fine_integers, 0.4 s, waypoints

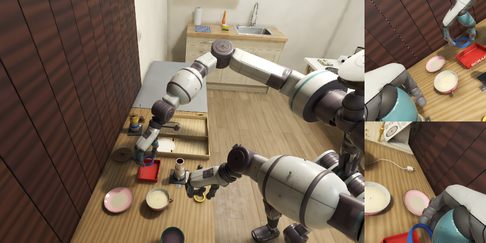R 861 -286 130, 3 0 -100, 89 46 2, 50, tips 21 19 153, 35 90 155, 9 89 154. L 707 9 201, 0 0 -100, -94 34 0, 27, tips 21 -25 153, 22 -91 155, 9 -54 92. Camera 936 413 900, -26 -75 -61, -95 30 4
86149,-28578,12985,16251,26588,192,5005,2076,1949,15321,3475,9042,15483,927,8947,15440,70728,945,20095,-18073,25657,-23,2746,2145,-2477,15325,2176,-9131,15461,877,-5394,9245

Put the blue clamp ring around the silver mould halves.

71657,-23853,17029,13541,28262,23,3461,2257,3949,15018,3299,7938,15253,902,8067,15166,70720,953,20132,-18069,25640,-23,2723,2142,-2449,15325,2172,-9103,15462,874,-5477,9237
